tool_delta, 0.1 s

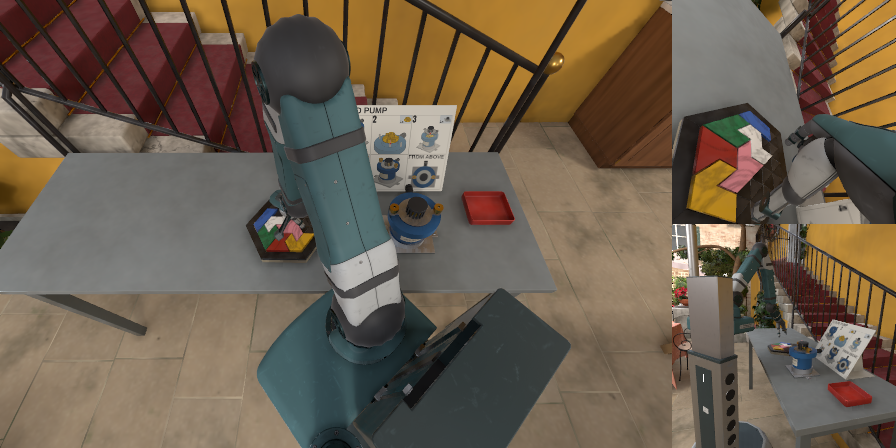R -138 716 494, 16 97 17, -70 -1 71, 63, tips 15 -6 124, 15 100 125, 6 44 74. Base. Head -41 57. Camera 853, 0 84 54, 100 0 0

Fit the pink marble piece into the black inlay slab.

R493496467502505506499t500500500i500500500m500500499 B500500500 E501500
